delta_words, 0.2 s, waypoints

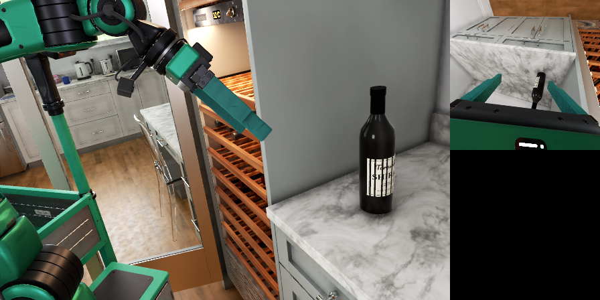R 13 183 526, 63 78 -3, -22 22 95, 128. Camera 492, -6 38 92, 99 16 0

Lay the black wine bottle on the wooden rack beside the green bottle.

R right 51 down 8 away 35 tipnear 2 ccw 4
